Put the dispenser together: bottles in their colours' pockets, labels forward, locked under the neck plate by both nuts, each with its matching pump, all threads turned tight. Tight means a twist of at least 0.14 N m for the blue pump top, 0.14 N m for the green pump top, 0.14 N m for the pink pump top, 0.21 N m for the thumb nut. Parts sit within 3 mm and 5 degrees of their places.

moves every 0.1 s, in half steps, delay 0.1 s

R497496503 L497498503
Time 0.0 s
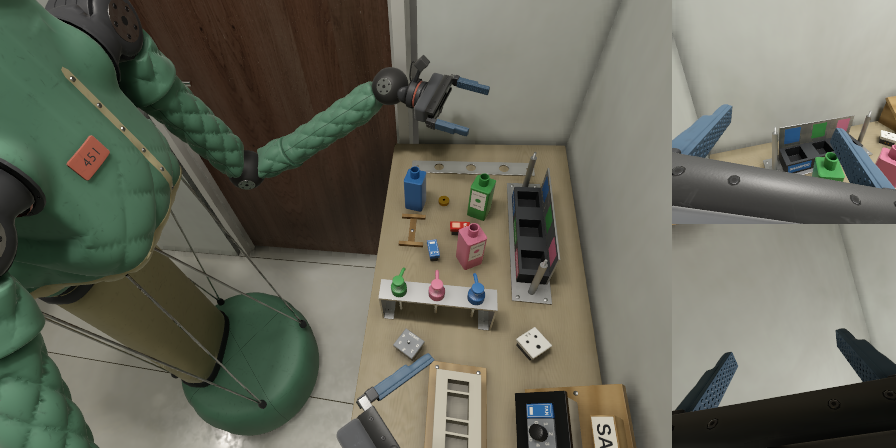C553 R515625271584507554448480583110e369698239 L554666433586507449448519416110e394718462

R497492503 L498494501
R497482503e507484499 L498482501e506484498
R498466501e507468502 L498466501e506466498
R497452503e507454502 L498452504e506454498
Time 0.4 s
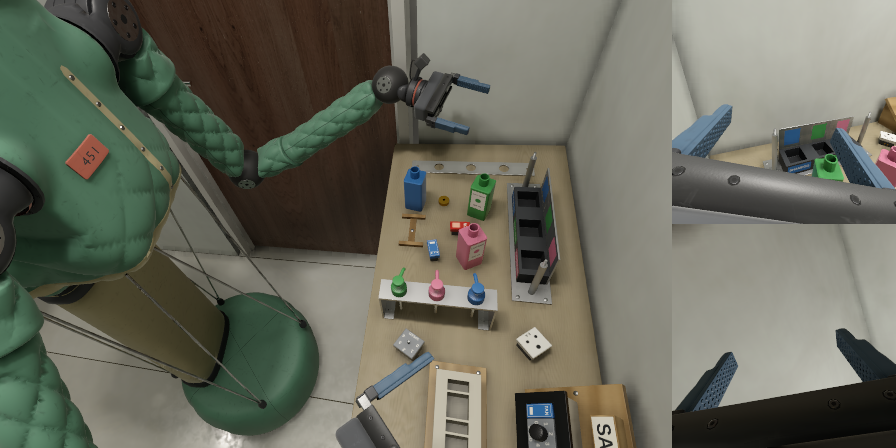C553 R515623271584507554448479583110e369697239 L554663433586507449448519416110e394717462

R497444503e510452497 L498446504e509454498
R498444504e512452496 L497446503e512456498
R500450503e510456500 L498452501e509456498
R498452504e508456501 L498452501e507456499
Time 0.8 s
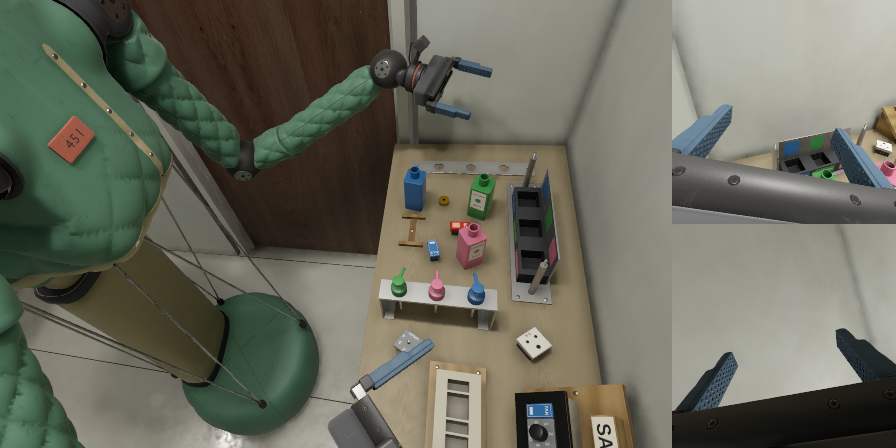C553 R515612271584507554448480583110e370687238 L554653433586507449448519416110e394708462

R497452503e506456501 L498454501e507454499
R497454503e506456501 L497454503e506456498
R497456503e506458501 L497456503e506456498
R497454503e507456502 L498454504e507456499
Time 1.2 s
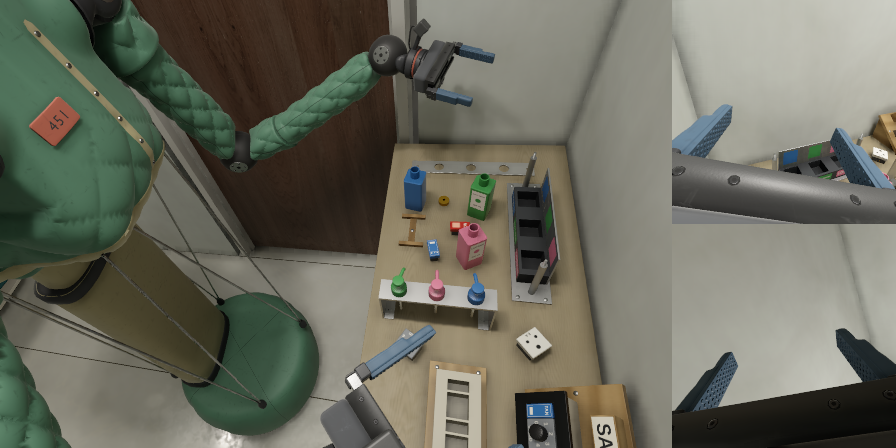C553 R515603271584507554448479583110e370678238 L554644433586507449448519416110e394699462

R497456503e507458502 L498458504e506456498
R498462501e504460505 L497464503e503456497
R498476501e502470506 L498476501e502466499
R497490503
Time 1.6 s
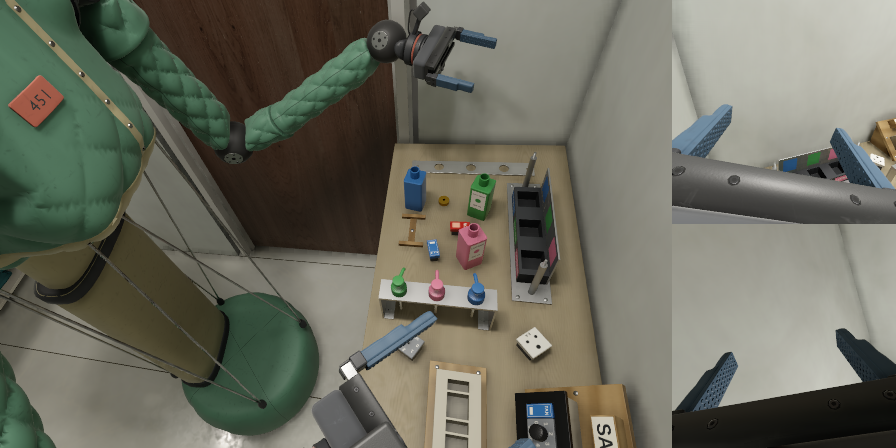C553 R515595271584507554448479583110e370669239 L554636433586507449448519416110e394690462

hold
R498494504
hold
hold
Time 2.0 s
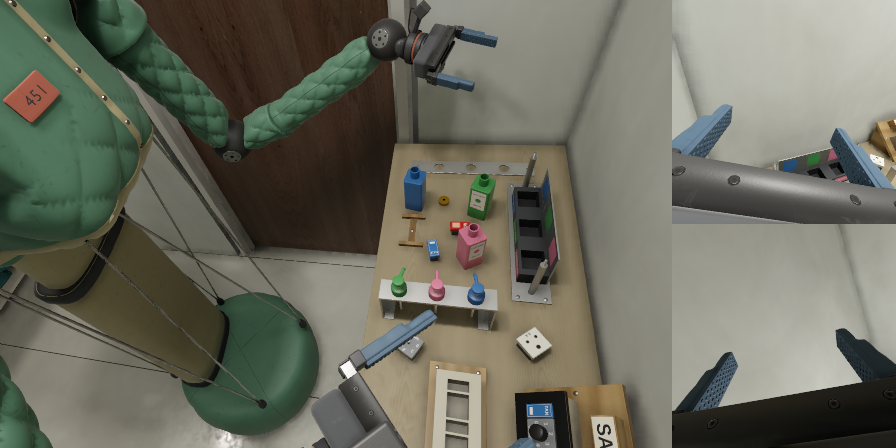C553 R515595271584507554448479583110e369668239 L554636433586507449448519416110e394688462

R494492512504496499460 L488506502
R493488523512492498460 L477518498498500501500
R490480539522484498460 L461536493498500504500
R488472551527478496460 L447550489498500507500
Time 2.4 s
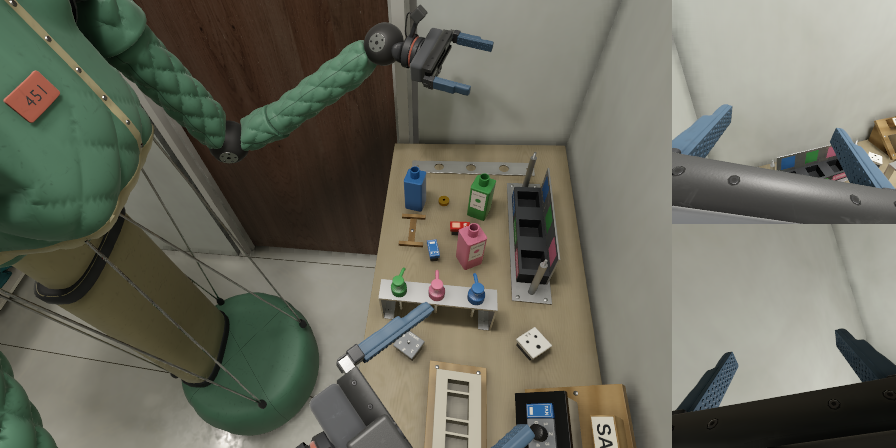C553 R515594274582504558445475580098e370669240 L551638432586508449448518416110e391689462

R486466555533476493475 L433564487496500508500
R486462553533476493500 L426568485495500509500
R488460549535476492500 L422572483495500509500
R490456544535478492500 L419572483495500509500
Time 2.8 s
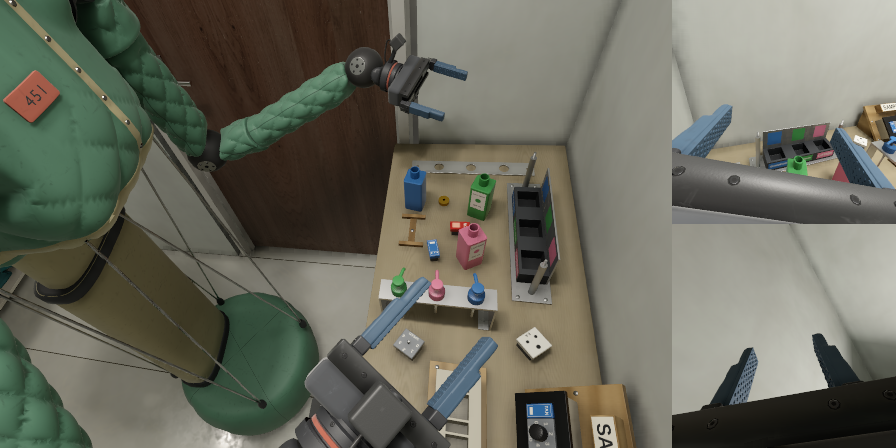C553 R512587284570486570431461562062e375674249 L537652429585512449448513416110e375691458

R492456540535478492500e546530576 L418572484495500509500
R492454535535480492500 L419568483496500511500
R495452532538480493500 L416570483494500512500
R497452528538480493500 L418568484494500512500e414490490
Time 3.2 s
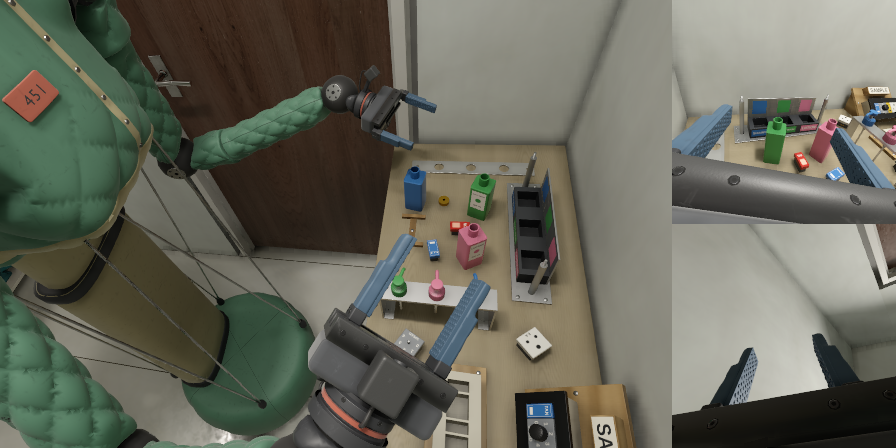C553 R511579292558464573421452539062e383679264 L521667425584516449447506415110e355691454

R500452523538482493500 L418568484494500512500e414486490
R506454521539484494500 L415568484494498512500e413484485
R513454516542484497500 L415566481493498513500
R519456513543484499500 L415568481493498513500
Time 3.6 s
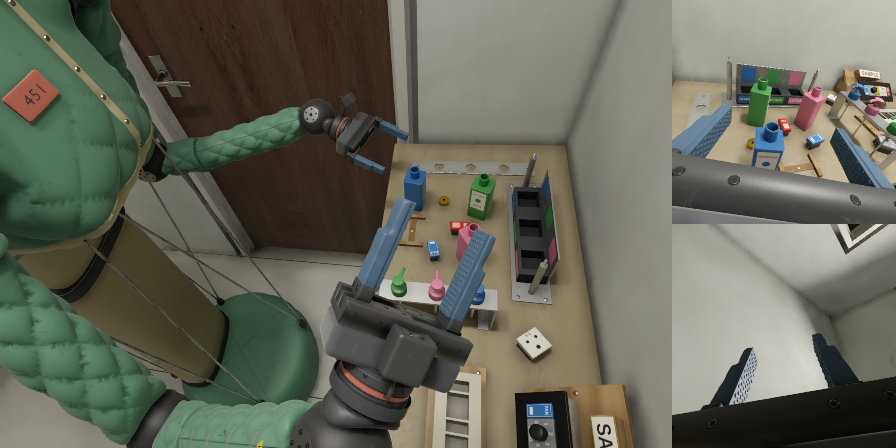C553 R512569296546439565416447511062e395684284 L501684420583522449448496415110e331687450

R526458510542484502500 L417568480493498513500
R534462511544486503500 L417572480493498513500
R543468512545486507500 L418572479493498513500
R553474514543488512500e548492587 L420572478494496515500
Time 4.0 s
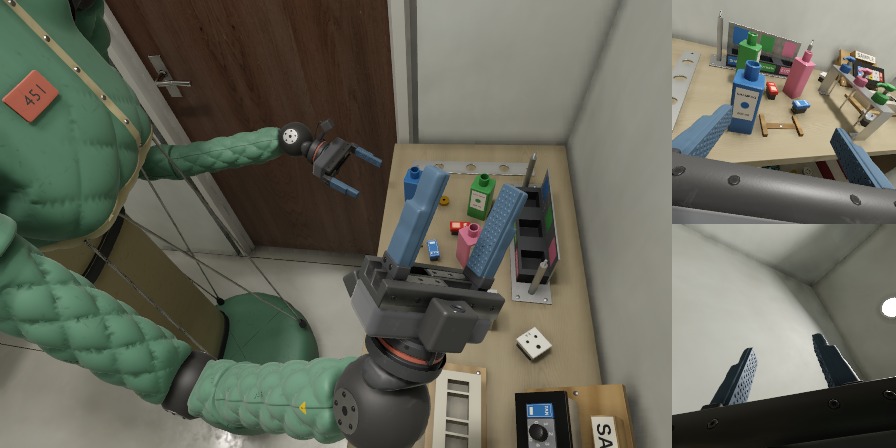C553 R518562298542424550417446488062e402684297 L487696416582527449450488414110e318683447

R564482518542488517500 L421572476494496515500
R576490523542488523500 L423574475494498515500
R585502531540488527500 L425576474494498515500
R590510540535488531500 L426576472494496515500
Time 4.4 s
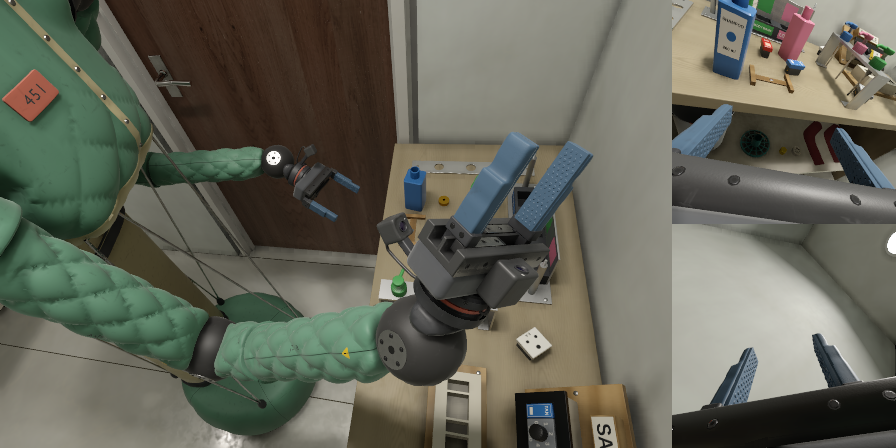C553 R533559302549418530427443464062e410682312 L471712411580534450454479414110e304676442

R593520551529488536500 L429576470494496515500
R591528558523488538500 L434576469495498517500
R582534560519488536500 L440568471496498514500
R569536557512490534500e520476388 L454552475496498511500
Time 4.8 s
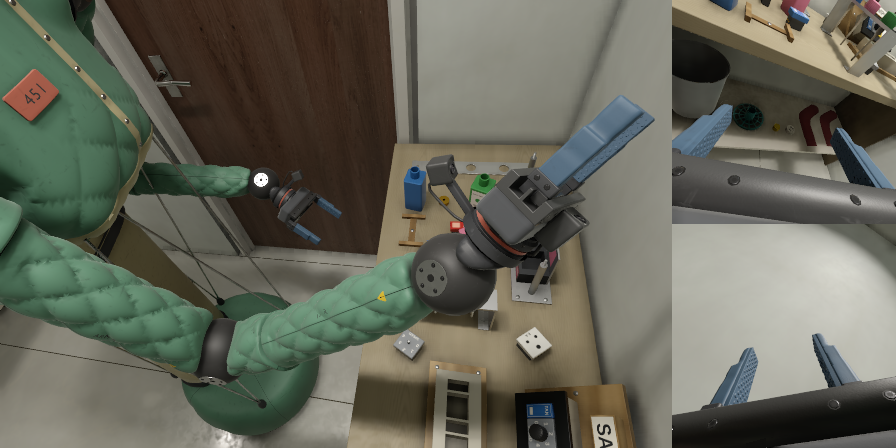C553 R552564313566427520446436446062e415680310 L457728405577540450459471414110e294671438

R561536559507490531500e524462352 L464542481498500510500
R552536558504492527500e531444333 L476528486499500506500
R548542559503492529500e536434344 L484518493500500503500
R549548566501490533500e547420358 L489510496500500503500
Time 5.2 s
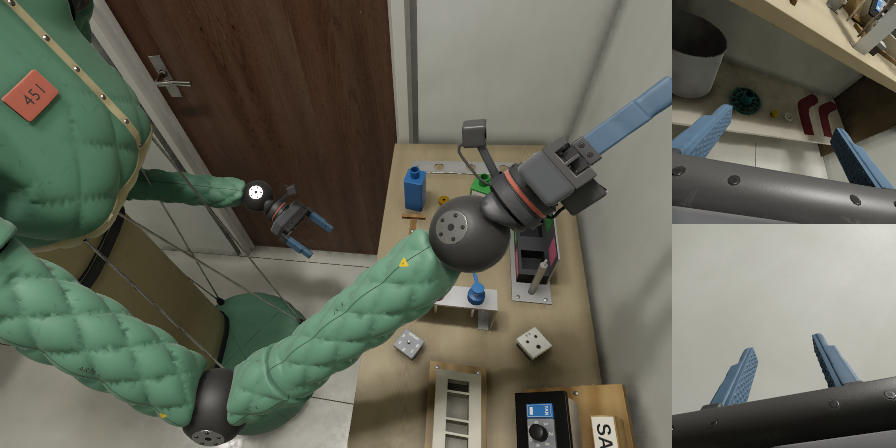C553 R566573326579443521466430438062e422670278 L450737401575543450461468414110e291669435

R549556576498488535500
R547562583495488538500
R541566585492488538500
R534568586489486537500
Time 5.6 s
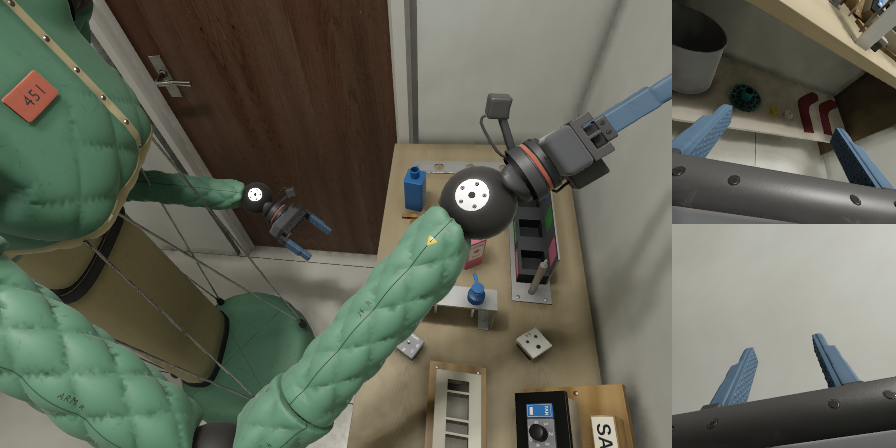C553 R575584340588462527486424437062e431657261 L449738401574544450461467414110e291669435

R528570583489486537500
R521570576488488536500
R513572577487488534500
R508574573484486534500e561410476
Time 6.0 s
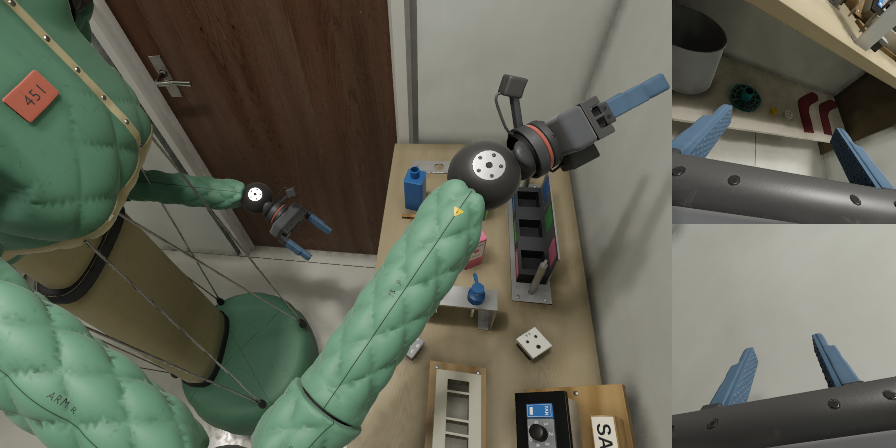C553 R581599356592487536511419442062e443639251 L450738401574544450461467414110e291668435

R504574571482486532500e560408482
R499574565482488532500
R494576562482488532500
R488576559480486532500
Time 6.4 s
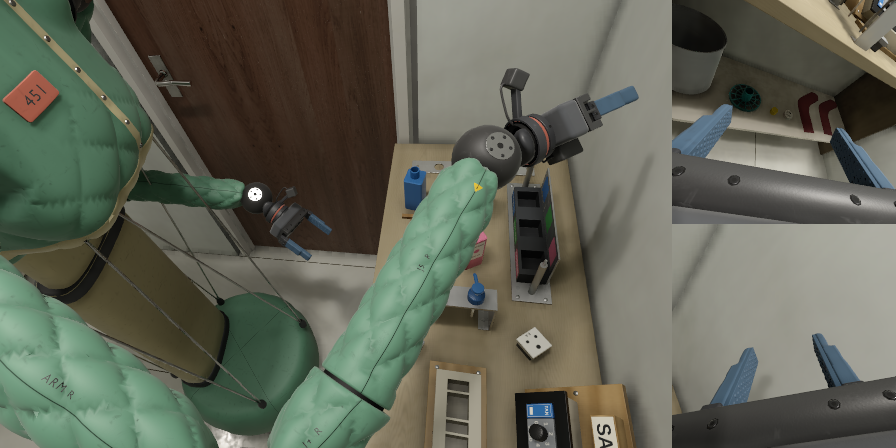C553 R582615370589512544534418454062e454623248 L450738401574544450461467414110e291668435

R485576554480486532500
R479574548478488530500
R476576543478488530500
R473576537478488530500e546424522
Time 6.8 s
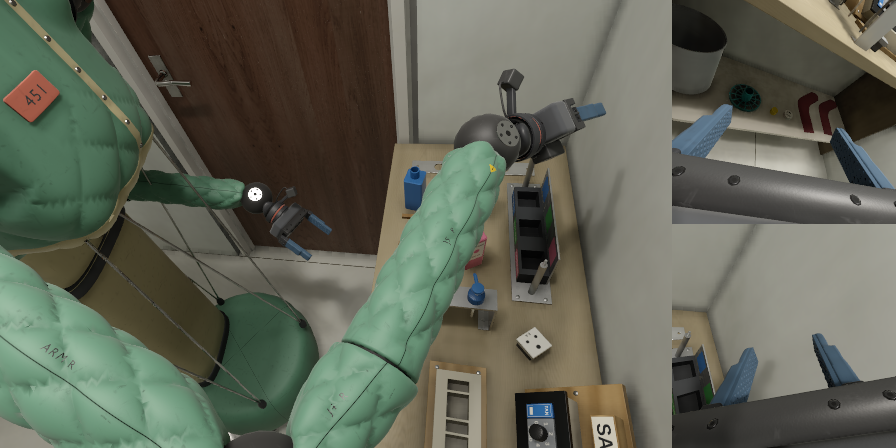C553 R579632380580537548555422469062e463609250 L450738401574544450461467414110e291668435

R470576532476486530500
R466572525476488530500
R464570519477488529500
R460570517476488527500
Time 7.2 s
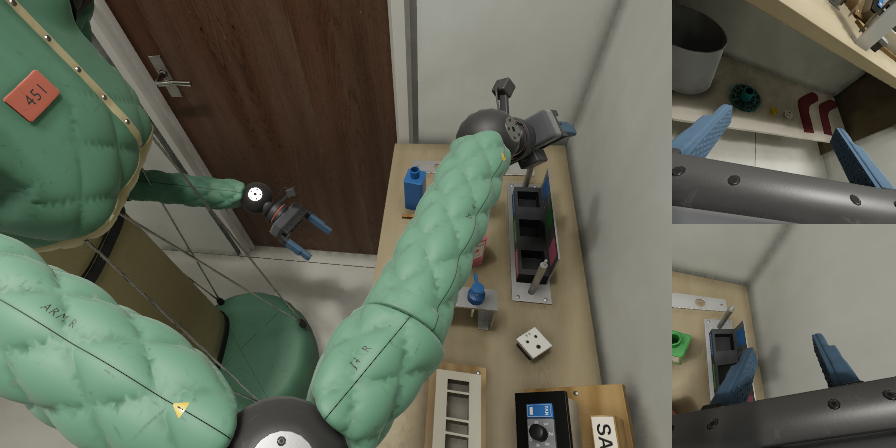C553 R573648386565560547572432486062e471595254 L450738401574544450461467414110e291668435

R459568510474488529500
R457564504474488529500
R455562498474488529500
R454560491475488526500e522478536
